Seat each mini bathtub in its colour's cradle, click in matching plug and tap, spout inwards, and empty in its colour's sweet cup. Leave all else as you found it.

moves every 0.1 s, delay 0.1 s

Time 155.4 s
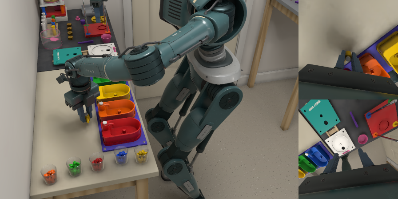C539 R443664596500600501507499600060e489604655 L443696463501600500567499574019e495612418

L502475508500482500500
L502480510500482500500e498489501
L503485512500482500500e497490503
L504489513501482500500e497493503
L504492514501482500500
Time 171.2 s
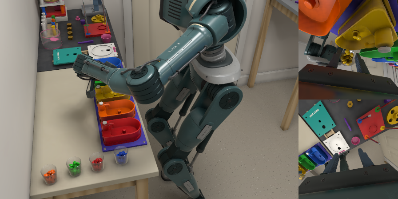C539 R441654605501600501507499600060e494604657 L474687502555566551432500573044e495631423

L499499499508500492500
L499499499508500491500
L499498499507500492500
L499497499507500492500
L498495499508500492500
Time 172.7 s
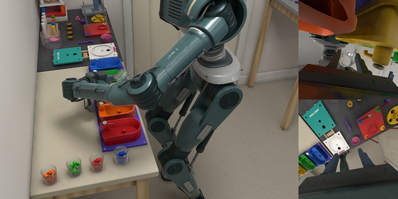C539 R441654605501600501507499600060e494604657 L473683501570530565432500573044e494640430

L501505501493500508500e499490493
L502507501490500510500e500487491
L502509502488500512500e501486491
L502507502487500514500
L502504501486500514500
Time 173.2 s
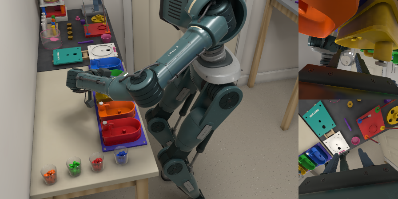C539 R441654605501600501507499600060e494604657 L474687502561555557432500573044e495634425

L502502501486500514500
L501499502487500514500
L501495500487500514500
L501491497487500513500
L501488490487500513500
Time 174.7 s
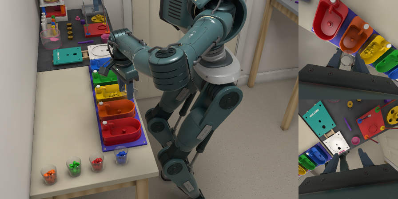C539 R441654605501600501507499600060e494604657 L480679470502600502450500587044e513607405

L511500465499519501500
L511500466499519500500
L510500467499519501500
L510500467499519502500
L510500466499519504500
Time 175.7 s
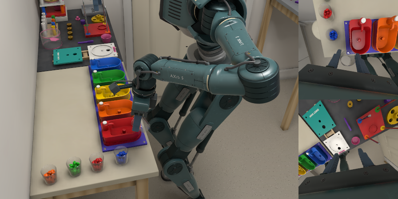C539 R441654605501600501507499600060e494604657 L488680435481598502508499600044e558608397

L502504480501503518500e549504517
L501505482502501519500e544502517
L500506484502500520500e538501518
L500508485502500519500e530500516
L499509488502500519500e521500513
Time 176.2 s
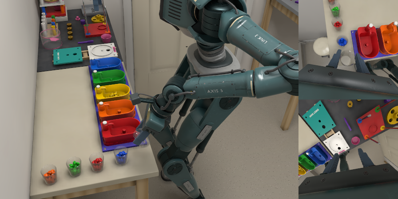C539 R441654605501600501507499600060e494604657 L489683425448585507513500599044e584609405

L498513490502500519500e515504510
L499518493502500517500
L499520496501500511500
L499520499501500505500
L499516500
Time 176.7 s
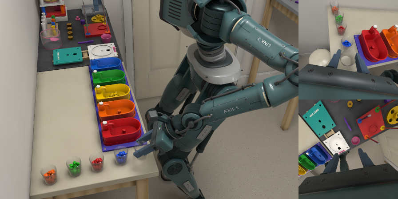C539 R441654605501600501507499600060e494604657 L488692421427568509513500599044e591612409

L500510500
hold
L500501500
hold
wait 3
L500500501500500500516
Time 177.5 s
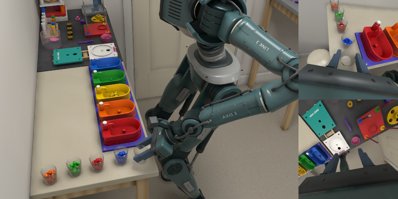C539 R441654605501600501507499600060e494604657 L488695421427567510513500599044e590616409

hold
L500500500
hold
L500499500
L500487500
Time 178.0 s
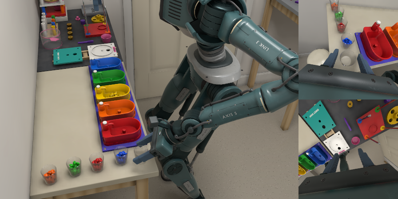C539 R441654605501600501507499600060e494604657 L488695422427567510513500599060e590616409

L499475500500499500500
L492477499500495500500
L482486497500489500500e502522504
L477492496500486500500e493529500
L479496496500486500500e482513491
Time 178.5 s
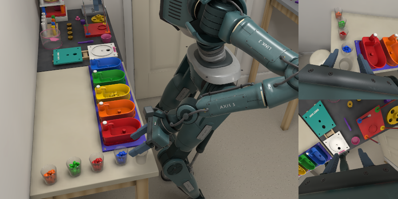C539 R441654605501600501507499600060e494604657 L482686421426568500499500600060e590620410

L481498497500487500500e469493481
L481498497500488500500e462482477
L483498498500489500500e463482480
L488499499500492500500e472488487
L494499500e486494494
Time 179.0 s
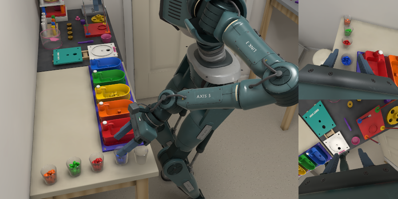C539 R441654605501600501507499600060e494604657 L473685420428568485479500598060e573614400

hold
hold
hold
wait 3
L500502500
L501512500500499501500
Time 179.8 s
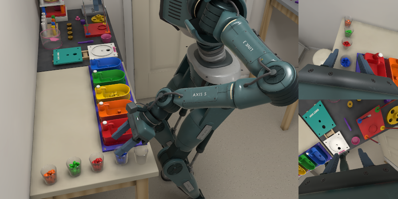C539 R441654605501600501507499600060e494604657 L473685420428568484479500598060e572613400

L502521500
L502522501501500500500
L501518501
L500512500
L500507500
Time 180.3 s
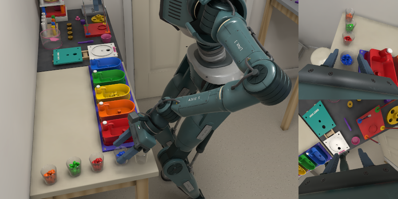C539 R441654605501600501507499600060e494604657 L473695420428568484478499598060e563611398

hold
hold
L500500500500500500497
hold
hold
L500500500500500500497
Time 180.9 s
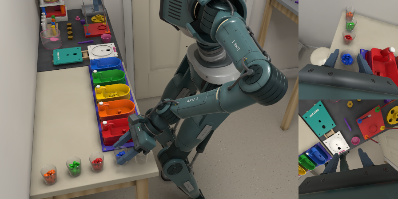C539 R441654605501600501507499600060e494604657 L473696420428568484478499598057e561610397

hold
L500500500500500500497
hold
L500500500500500500497
hold
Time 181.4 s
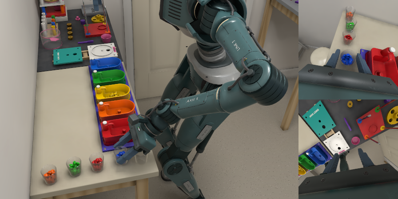C539 R441654605501600501507499600060e494604657 L473696420428568484478499598051e561610397

L500500500500500500497
hold
L500500500500500500497
hold
L500500500500500500497
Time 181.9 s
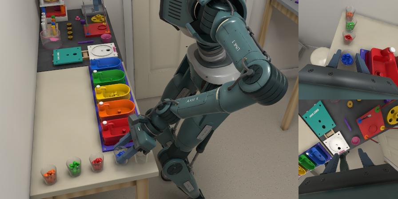C539 R441654605501600501507499600060e494604657 L473696420428568484478499598044e561610397

L500498500500500500497
L500487501
L500476502500500499497e522501504
L500472506501499493500e516498503
Re500499500 L500474512503499487500e503495500
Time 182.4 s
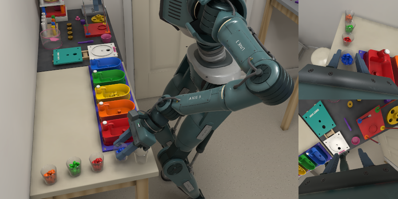C539 R441654605500600501507499600060e494604657 L473689420429569484477499597043e568610399

L500481520505501484500e489497496
L501489526505501482500e477497494
L502494530505500481500e466497493
Re500497501 L501495531505500482500e459495494
L500497534505499482500e452494497
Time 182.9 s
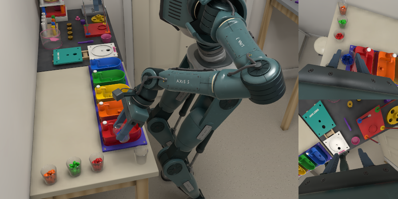C539 R441654605501600501507499600060e494605657 L474681431451587489477499597043e559609397

L500500538505498481500e444495499
L500501542505497482500
L499501547505495483500
L498500551505493485500
L497500554504492487500
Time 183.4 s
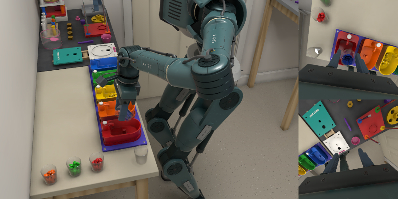C539 R441654605501600501507499600060e494604657 L474681455486599496471500596043e522606401

L496501554504491490500e443501527
L494500554503490493500e447502530
L494500553502489497500e453502533
L494500554501489499500
L493500553500489501500
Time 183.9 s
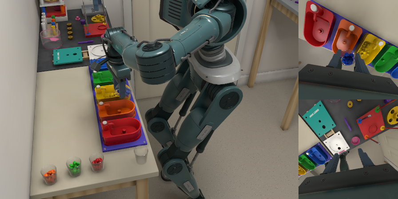C539 R441654605500600501507499600060e494603657 L472681481500600500456501590043e499607414

L492500553499488502500
L491500553499489503500
L492499552498491504500e469502551
L492500553498492504500e473501553
Re500502500 L492500552498493503500e479502555
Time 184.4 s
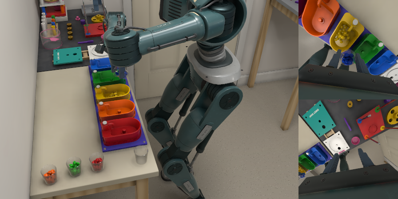C539 R441654605501600501507499600060e494604657 L468681510497600497439501579043e479609439

L492500553499494502500e483503554
L493500552
L493500552501499500500
L493502551
L495503543502500499500
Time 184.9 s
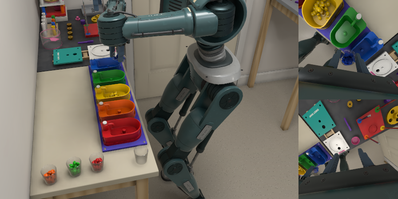C539 R441654605501600501507499600060e494604657 L464681542495600494432501573043e471613474

L497504530502500498500
L498504516502500499500
hold
hold
hold
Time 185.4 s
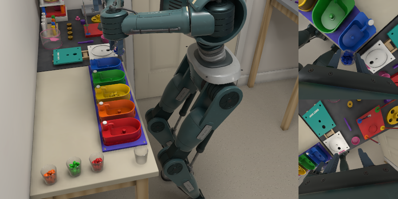C539 R441654605501600501507499600060e494604657 L463683553497600496432501573043e472615482

hold
hold
hold
hold
L500501500503500497500
L499502500507500493500
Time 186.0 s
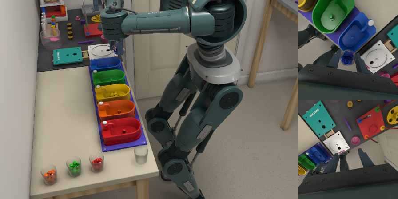C539 R441654605501600501507499600060e494604657 L463683553497600497432500573043e472615481

L499504500510500490500
L500505500511500488500e502513482
L500506500512500487500
L499506500513500488500
L500506500513500488500
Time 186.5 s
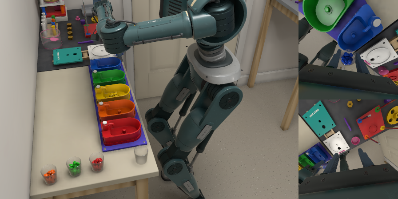C539 R441654605501600501507499600060e494604657 L463685553520596518432500573043e473624471

L500505500513500487500
L500504500512500487500
L499504500512500487500
L499504499511500488500
L500503499511500489500
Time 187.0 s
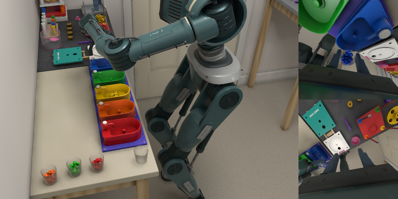C539 R441654605501600501507499600060e494604657 L463688552542582539432500573043e477635467

L500501500510500490500
L499500500509500491500
L499500499508500491500
L499500499508500491500
L500499500508500492500
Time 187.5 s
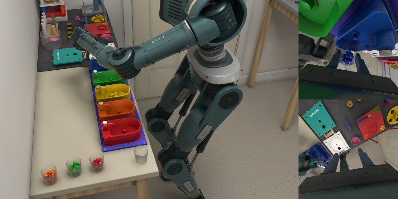C539 R441654605501600501507499600060e494604657 L462688552554568550432501573043e479641467

L500498500508500492500
L499497499508500492500
L499496499508500492500
L499494499508500492500
L499493499508500492500
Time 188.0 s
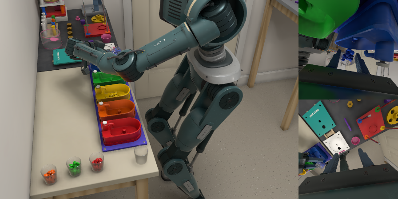C539 R441654605501600501507499600060e494604657 L462687552563550559432500573043e481645470

L499493499507500492500
L500494500507500493500
L499495500506500494500
L499497499505500495500
L500498500503500497500
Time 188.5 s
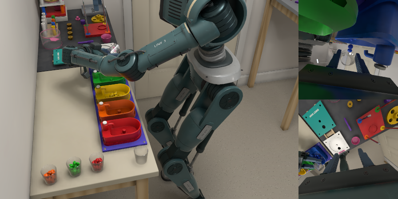C539 R441654605501600501507499600060e494604657 L461684551569533564432500573043e483647473

hold
L500500500
hold
hold
hold
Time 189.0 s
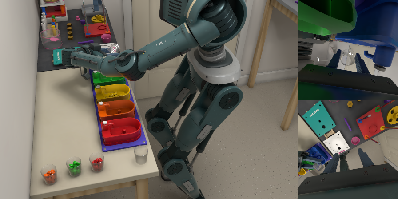C539 R441654605501600501507499600060e494604657 L461683551569531565431500573043e483648474

L500502500497500503500
L501504501493500507500e496494491
L502508501490500510500e495492488
L501510501489500512500
L501509501488500513500
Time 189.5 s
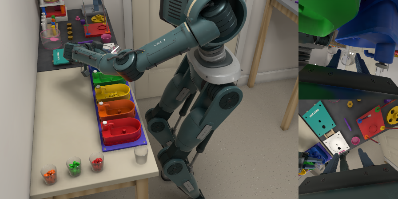C539 R441654605501600501507499600060e494604657 L462686552564548560432500573043e481645470

L501507501487500513500
L502504501487500513500
L501501501488500513500
L501497500488500513500
L501492496488501512500
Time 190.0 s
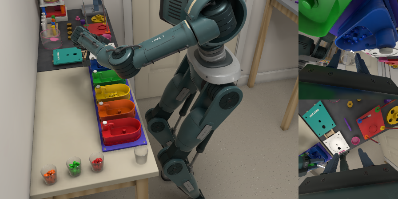C539 R441654605501600501507499600060e494604657 L463688552550573547432500573043e479640467

L502485480489503512500
L504480462489505511500e496472469
L506484449489506512500e500472461
L506492445489506513500
L506498444489506513500
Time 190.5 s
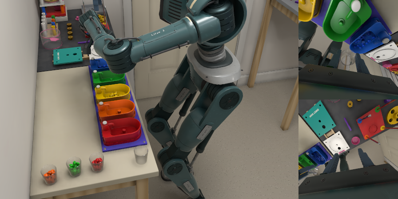C539 R441654605501600501507499600060e494604657 L464681535533590527437499578043e476627455

L506500444489506512500
L505501445490506512500
L505501444490506513500e519482462
L506500444490506513500
R500500500 L505500445491506513500
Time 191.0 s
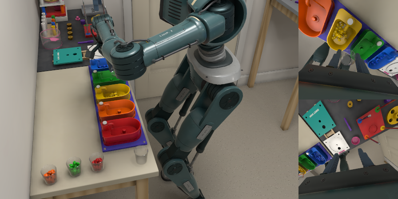C539 R441654605501600501507499600060e494604657 L467680505511599507446500584043e484618433

L505500445491506514500
L505500445491506514500
L504499446492506514500
L504499447492506514500e544490467
L505499446492506515500
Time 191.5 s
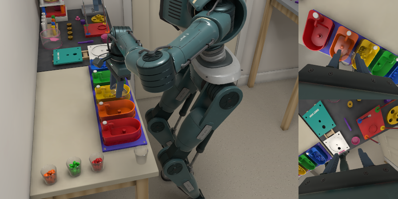C539 R441654605501600501507499600060e494604657 L469680475484598493456499590043e502612412

L505499446493506515500
L505498446493506515500
L504498447493505515500
L504499447494505515500
L504501447494506516500
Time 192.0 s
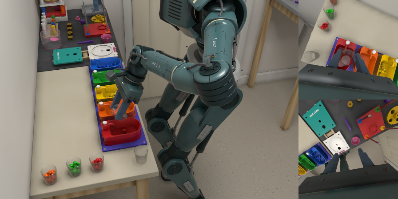C539 R441654605501600501507499600060e494604657 L471679446455588485467499594043e534610398

L505504448494506516500
L504509451495505516500
L503520460496504515500
L503530471496504512500
L502530486498503506500
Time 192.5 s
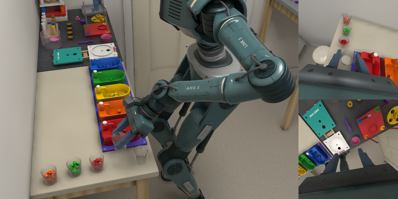C539 R441654605501600501507499600060e494604657 L473688420430569484477500597043e566609398

L500523496
L499514500
L500509500
L500504500
hold
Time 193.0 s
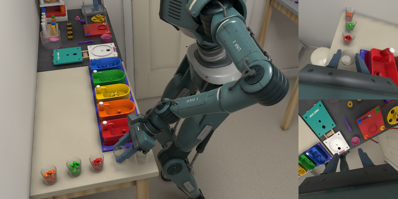C539 R441654605501600501507499600060e494604657 L473695419429568484478500598043e562611397

hold
hold
hold
L500500500500500500517
hold
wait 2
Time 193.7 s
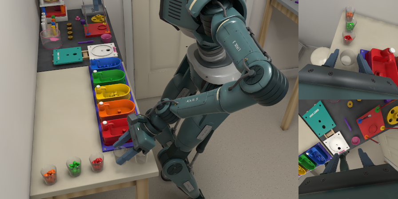C539 R441654605501600501507499600060e494604657 L473695419429568484478500598060e562611397

L500495500
L500485500
L495479498500498500500
L484480493500496498500
L473485488501493495500
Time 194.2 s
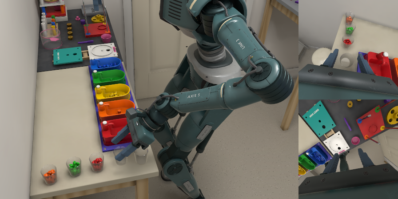C539 R441654605500600501507499600060e494604657 L471689419429568483476500597060e565610398

L466492485502491493500
L467496487503491494497
L475498490502493495500e469499497
L485499494501495497500
L494499497
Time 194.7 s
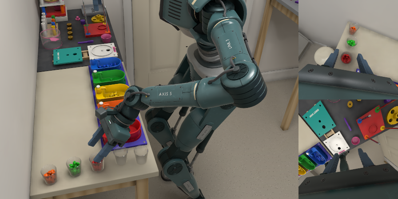C539 R441654605501600501507499600060e494604657 L456686412440576476463500593057e550611396

hold
hold
hold
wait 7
L500512500
L501523501
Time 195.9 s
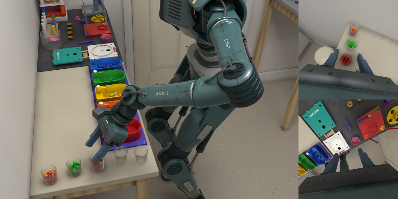C539 R441654605501600501507499600060e494604657 L455686412440576475462500592057e548610396

L501523501
L501518500
L500511500
L500507500
hold
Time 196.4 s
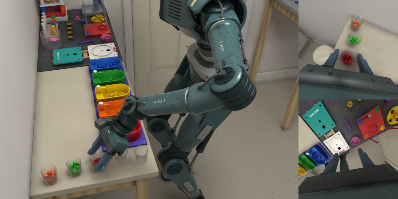C539 R441654605501600501507499600060e494604657 L456696412440576475462500592057e544613397

L500501500
L500500500500499500497
hold
L500500500500500500497
hold
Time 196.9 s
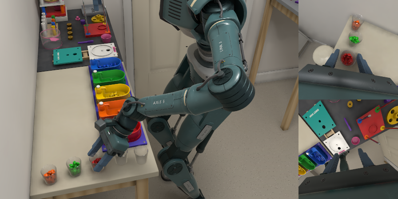C539 R441654605501600501507499600060e494604657 L456696412440576475461500592054e544613397

L500500500500500500497
hold
L500500500500500500497
hold
L500500500500500500497
